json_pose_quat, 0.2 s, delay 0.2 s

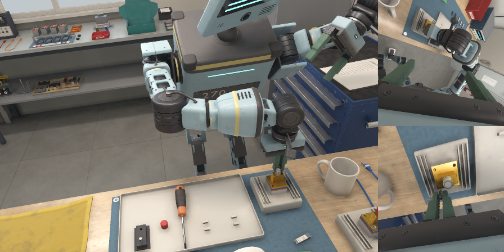R 483 49 89, -1 1 -100, -4 -100 -1, 8. L 403 173 363, 16 -69 -71, 17 -69 70, 110. Base. Camera 1041 -293 740, -78 11 -61, 20 98 -7
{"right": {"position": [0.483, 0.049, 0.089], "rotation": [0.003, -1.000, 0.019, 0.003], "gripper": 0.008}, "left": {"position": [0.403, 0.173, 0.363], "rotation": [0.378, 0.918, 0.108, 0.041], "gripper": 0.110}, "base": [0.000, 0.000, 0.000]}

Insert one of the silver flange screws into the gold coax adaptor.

{"right": {"position": [0.490, 0.048, 0.089], "gripper": 0.006}}
